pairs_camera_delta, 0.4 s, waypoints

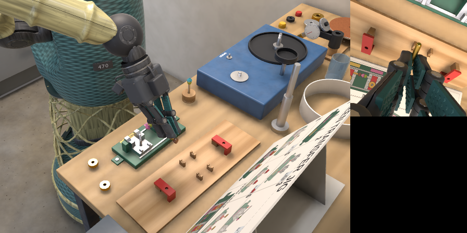R -18 29 822, 39 84 37, 61 -54 58, 5. Camera 697, 1 -73 -68

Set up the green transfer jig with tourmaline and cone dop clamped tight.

position x=-29 y=-11 z=+14 rotation rx=+0.5 ry=-23.5 rz=-22.0 grip=-5
